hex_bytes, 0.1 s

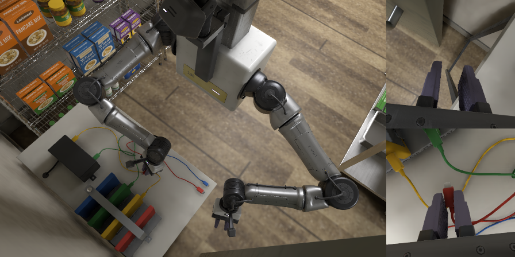R -110 1151 333, -30 93 -20, -55 0 84, 13. L 183 1079 112, -12 87 -48, -97 0 24, 26. Base. Camera 1267, 6 91 42, 100 -7 0

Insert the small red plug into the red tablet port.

7F26C080083D7FF760FFF800800800800800800B9C800800800
